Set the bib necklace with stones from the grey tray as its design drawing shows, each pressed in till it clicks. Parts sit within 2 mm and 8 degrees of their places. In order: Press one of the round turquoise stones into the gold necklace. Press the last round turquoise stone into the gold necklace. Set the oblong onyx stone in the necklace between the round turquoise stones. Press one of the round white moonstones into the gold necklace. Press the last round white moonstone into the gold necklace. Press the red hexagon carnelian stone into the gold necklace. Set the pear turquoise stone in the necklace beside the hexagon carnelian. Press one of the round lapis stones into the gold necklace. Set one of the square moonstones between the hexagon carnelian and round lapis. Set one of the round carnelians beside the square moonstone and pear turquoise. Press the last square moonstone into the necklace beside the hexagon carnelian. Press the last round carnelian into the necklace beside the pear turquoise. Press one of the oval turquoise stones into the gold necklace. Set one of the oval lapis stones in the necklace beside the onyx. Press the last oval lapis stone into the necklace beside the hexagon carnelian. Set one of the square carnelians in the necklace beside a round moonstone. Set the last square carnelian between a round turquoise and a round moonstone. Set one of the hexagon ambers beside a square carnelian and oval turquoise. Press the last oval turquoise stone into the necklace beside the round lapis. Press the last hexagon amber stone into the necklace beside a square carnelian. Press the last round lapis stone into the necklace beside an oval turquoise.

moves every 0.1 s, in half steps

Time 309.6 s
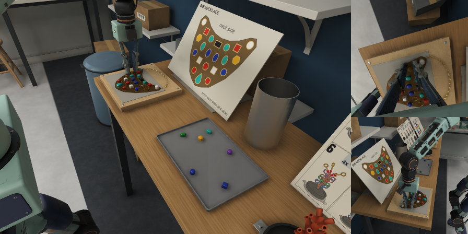C540 R457610460500600500586500551021e443496385

R500500500
hold
R500498500
R500496500
R500488500
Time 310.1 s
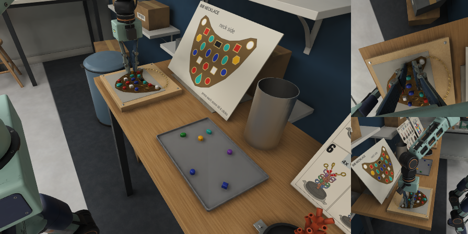C540 R457609460500600500586500552018e443495385

R500482500
R503478497500502500500
R506480492500504500500
R513482485500506500500
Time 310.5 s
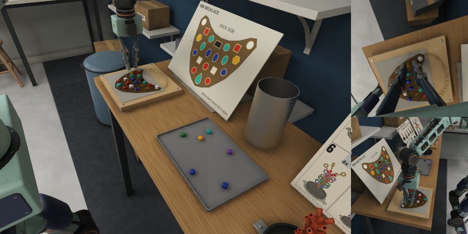C540 R458605459500600500587500550018e443492384

R519482477500510500500
R524482471500514500500
R528484466500518500500
R528486466500522500500
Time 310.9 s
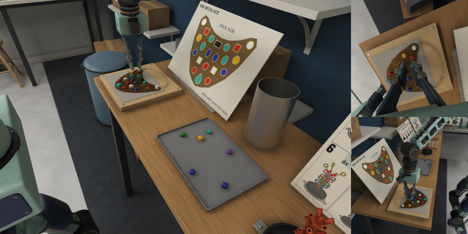C540 R464601452501600501592499539018e445486380

R528486466500526500500
R531488466498530499500
R531490466497532500500
R529490465499534502500
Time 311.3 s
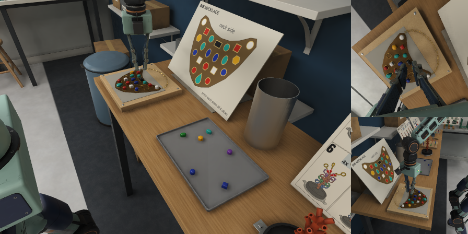C540 R470598445501600500598499517018e446481375

R529490465500536500500
R529490465500538500500
R531492466500538500500
R531492466500536500500
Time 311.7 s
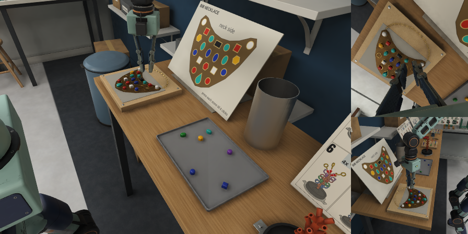C540 R477596437501600501599500489018e447476371

R529494465497536500500
R529494465499538502500e495486491
R529494465500538500500e496486489
R529494465500538500500
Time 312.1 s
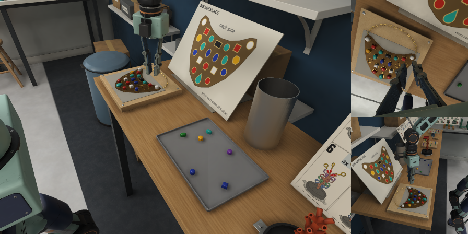C540 R483595429500600501592500461018e447473368

R531496463498536499500
R531496466498536499500
R531498466500538500500
R531498466500536500500
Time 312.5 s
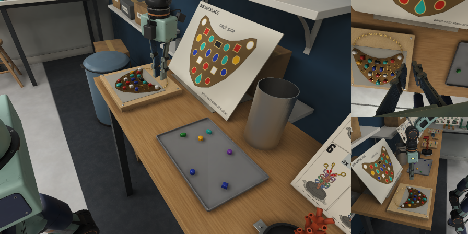C540 R490594421500600501577500437018e448471365

R529500465500536500500
R529500465500536500500
R531502463500538500500
R532502464498538499500
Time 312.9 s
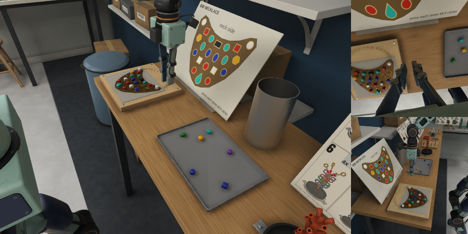C540 R497594413501600501557500418018e449469363

R529502465498538499500
R530504467500536500500
R531506466500536500500
R529506465500536500500
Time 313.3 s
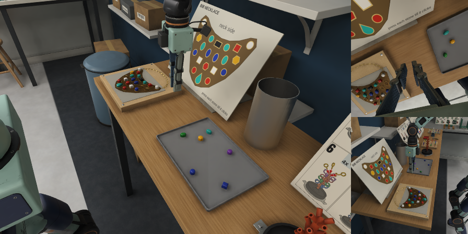C540 R503595407501600501535500406018e451469362

R529506465500538500500
R531508463500538500500
R529510465500536500500
R531510466498536499500
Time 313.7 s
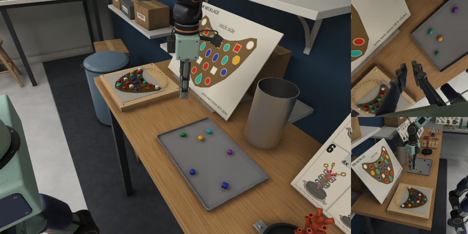C540 R510597398501600501504501400018e453469361

R531510466498538499500
R531510466500538500500
R529510465500538500500
R529510465500538500500
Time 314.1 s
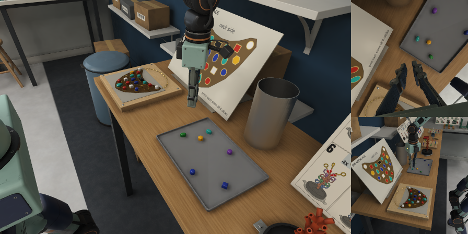C540 R516599391501600500479500402018e456471361

R528512466500536500500
R528514466500534500500
R530514467498534499500
R530516467498530499500
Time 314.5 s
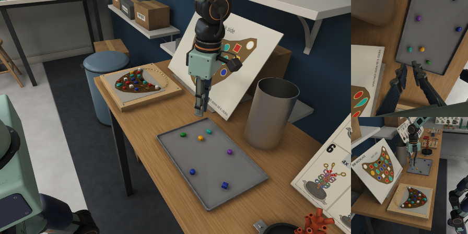C540 R523602383501600500451500413018e459473361

R527518468500526500500
R524522471500524500500
R520524475500520500500
R513524485500516500500
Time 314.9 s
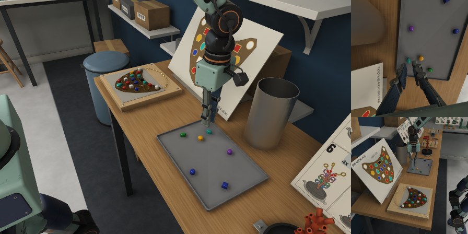C540 R528607377501600500437500422018e464476361

R508522491500512500500
R505516497498508499500
R501510498
R499506502500502500500
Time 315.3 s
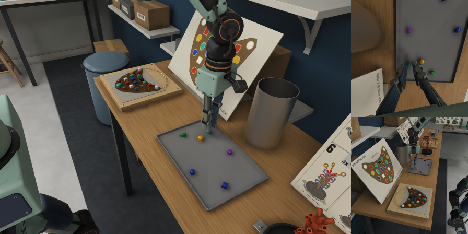C540 R528610376501600499433500426018e466479362

R499504502
hold
hold
hold
R503506500
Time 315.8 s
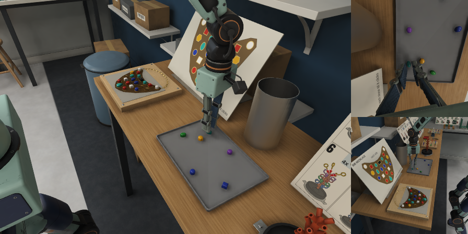C540 R528611376501600499433500426018e466479362

R504512501501502498500
R504516501
R502514501500502500500
R502510501
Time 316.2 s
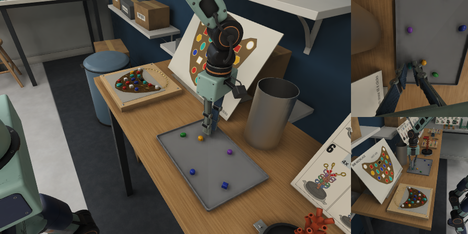C540 R529614376501600500432501427018e467481363

R500508500
R500506500
Re496504507
hold
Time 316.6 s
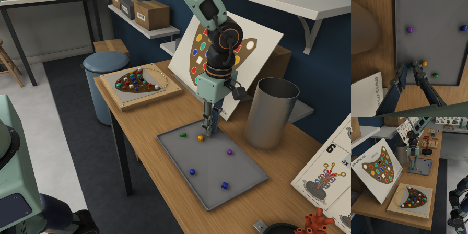C540 R529615376501600500432501427018e468482364

hold
hold
R498502499500500500482
hold
R500500500
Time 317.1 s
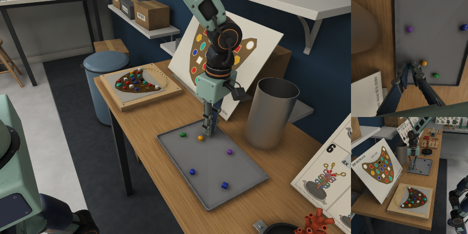C540 R529615376501600500432501427012e467482364

hold
hold
hold
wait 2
R500492500
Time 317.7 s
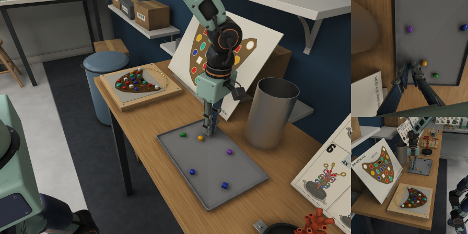C540 R529615376501600500432501427011e467482364

R500484500
R500476500
R499470502
R492468506500496500500
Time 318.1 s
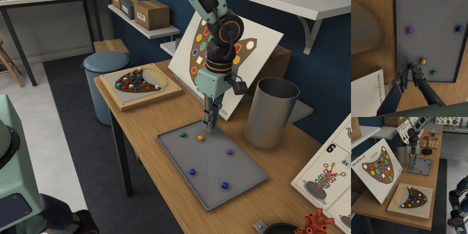C540 R529610376502600500432501427011e465479363

R486466514500492500500
R474466525500486500500
R461466538499480502500
R449468546499474502500
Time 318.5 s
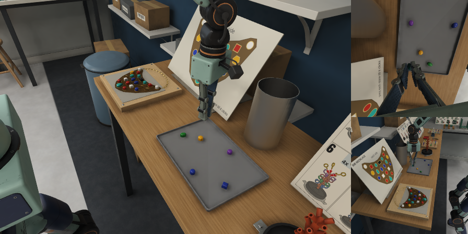C540 R523602382501600500439501420011e459474362

R444470552500468500500
R442472554500466500500
R441474555500464500500
R444478555500464500500
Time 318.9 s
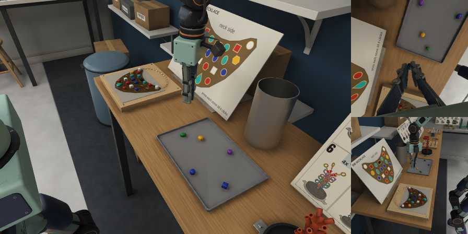C540 R511596394502600500461501408011e450469362

R441482555499464502500
R440486557500466503500
R439492558502466501500
R439498558500464500500
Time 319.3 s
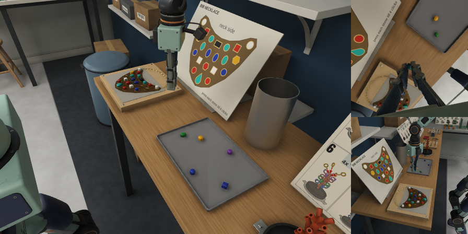C540 R498593406501600500487500401011e444467364

R439502558500464500500
R439508558502464501500
R440512557502466501500
R440516557502466501500
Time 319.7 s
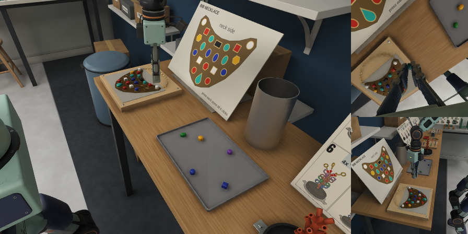C540 R485595419501600500514500401011e439469367

R440518557502464501500
R448524550500466500500
R454528545500466500500
R466532534502470501500
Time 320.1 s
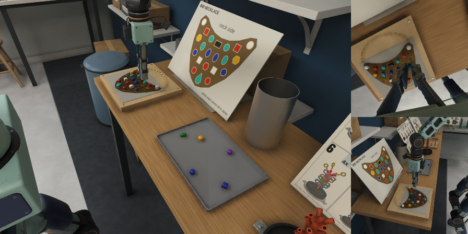C540 R473600430501600500539500408011e437474373

R479532519502476501500
R491526508500484500500
R497516503501492498500
R500510500
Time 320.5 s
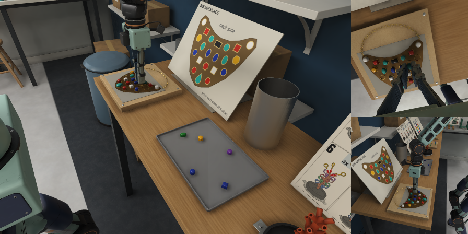C540 R470605433501600500551500414011e437477375

hold
hold
R500500500
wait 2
R500506500
R500512497500502500500
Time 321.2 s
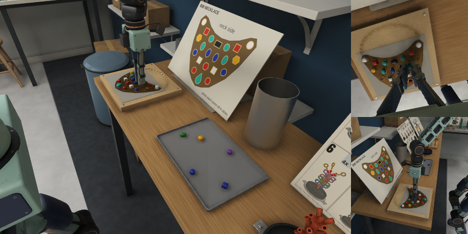C540 R470606433501600501551500414011e437477376

R500514497500504500500
R500512500
R500508500
R500508500
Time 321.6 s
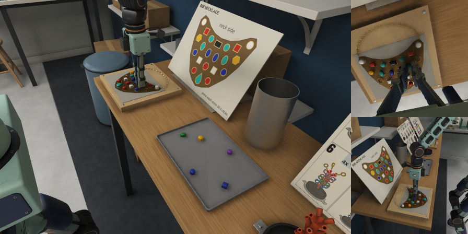C540 R470609433501600501550500413011e437479377

R500508500e495506506
R500512500
R500516500
R500522500
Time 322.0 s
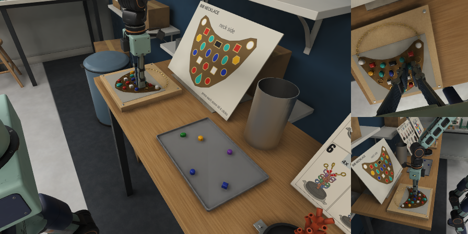C540 R470609433501600501550500413011e437479377

R500524500
R500526500
hold
hold
R500516500
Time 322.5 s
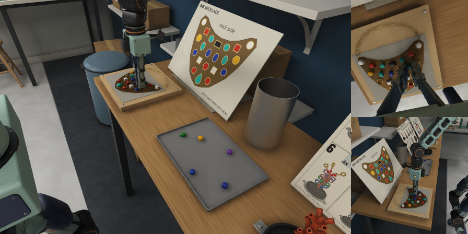C540 R470610433501600501550500413011e437480378

R500506500
R500500500
R500496500
R500494500
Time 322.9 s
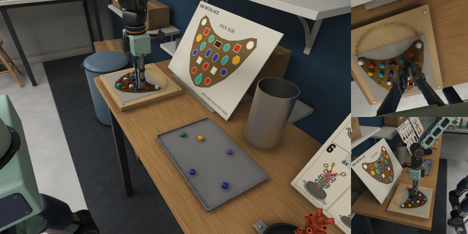C540 R470610433501600501550500413011e437479377

hold
hold
R500496500500500500510
R500498500500500500505
hold
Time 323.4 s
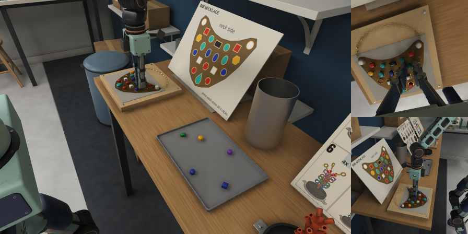C540 R470609433501600501550500413016e437479377

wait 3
R498500499
R500496500
R500488500
R501480498500500500503
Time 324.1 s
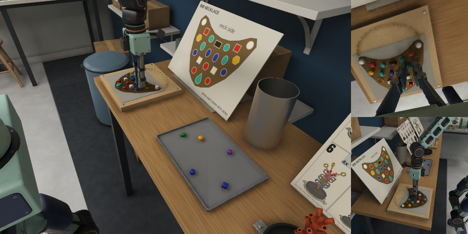C540 R470608433501600501550500413016e437478377

R507472488500496500500
R519466477500492500500
R535464459500486500500
R547466443500478500500
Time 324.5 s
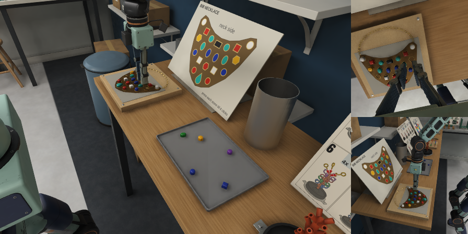C540 R474601428501600501555500416019e438473372

R559468429500472500500
R562472422499470502500
R566478417499468502500
R568482416498468499500
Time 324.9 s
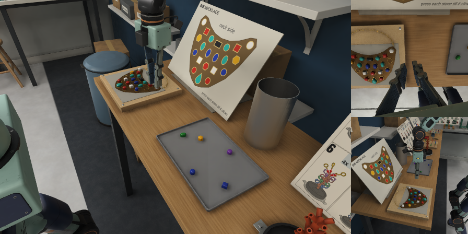C540 R487595411501600501572500431019e446465360

R566490417498468499500
R566498417497468500500
R569508417499468502500
R568516419500468500500
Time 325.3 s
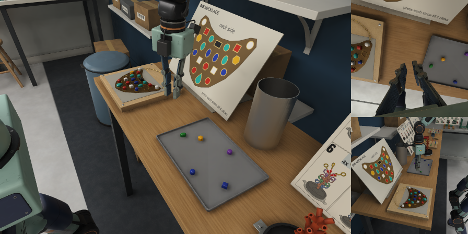C540 R502595393501600500587500450019e455463350

R565524419498468499500
R564528420498468499500
R561534426500468500500
R555536434500468500500
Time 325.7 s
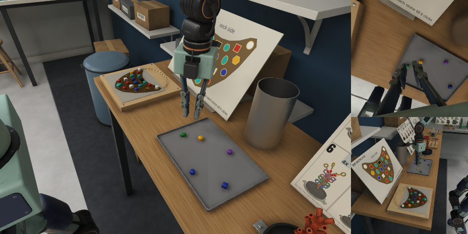C540 R516601375501600500596499472019e467465343

R538540451498470499500
R524538468500476497500
R513530485500484497500
R504520495500490500500
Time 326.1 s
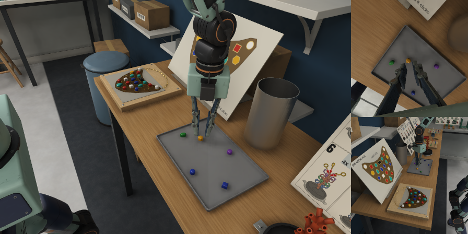C540 R522609367501600500600499490019e474469340

R502512501500494500500
hold
R500502500
hold
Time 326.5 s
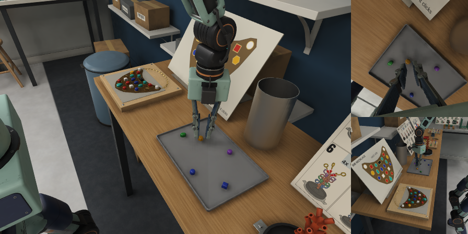C540 R522610367501600500600499493019e475470340

hold
R497508503500502500500
R496516502
R497518500502502501500
R500514500
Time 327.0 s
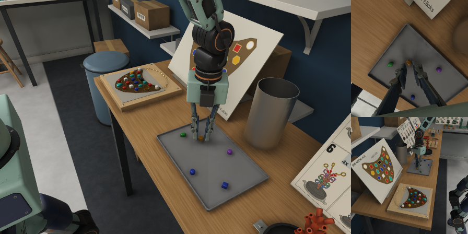C540 R521613368501600500600499492019e476472341

R500510500500500500500
R499508502
hold
R500504500
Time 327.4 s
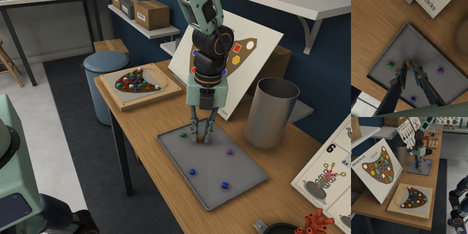C540 R521615368501600500600499492019e477473341

R500502500500500500481
hold
hold
hold
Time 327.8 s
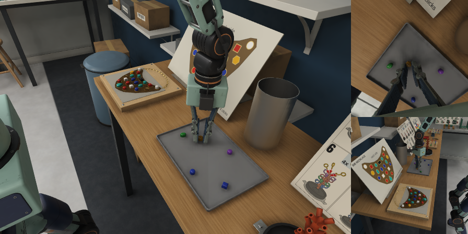C540 R521615368501600500600499492014e477473342

hold
hold
hold
hold
R500494500
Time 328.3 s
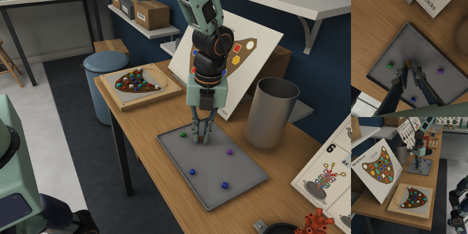C540 R521615368501600500600499492013e477473342

R500486500
R500476500
R499468502e481482497
R492462509500498500500e474478499
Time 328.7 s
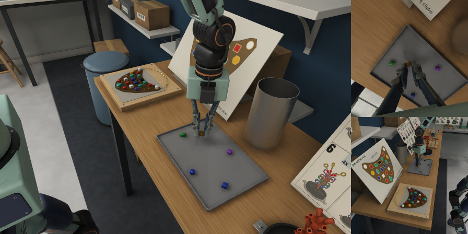C540 R521609368501600500600499492013e475470341

R482460522500494500500
R468460541500488500500
R456460559500482500500
R444460573499480502500
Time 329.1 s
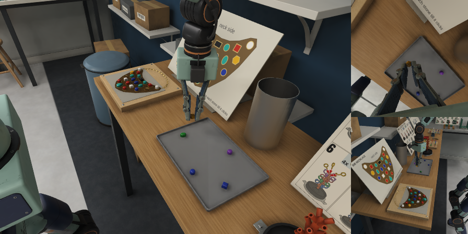C540 R513600378501600500600499502013e467465342

R439462579499478502500
R435470584500478500500
R434478586500478500500
R434488588500476500500
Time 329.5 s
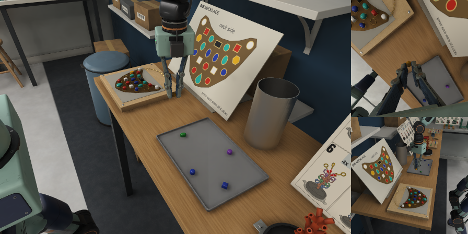C540 R501594395501600500599499517013e459463347

R434498588500478500500
R434506588500478500500
R433512587502476501500
R438522581502476501500
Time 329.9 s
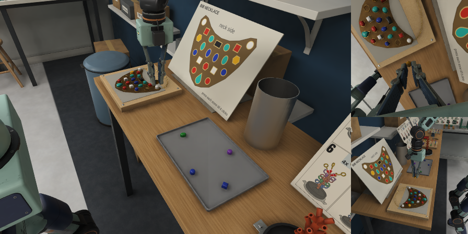C540 R485596416501600500593499536013e455466357

R445528572503478500500
R461534553503480500500
R473536535500482500500
R487530518500486500500
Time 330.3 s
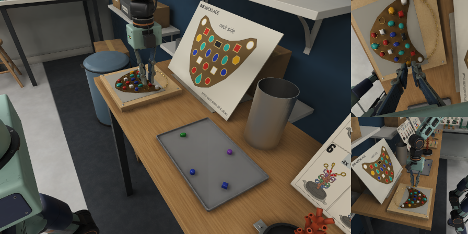C540 R477603427501600500587499550013e454473365

R495522506503492500500
R500512500
R501506498500498500500
hold
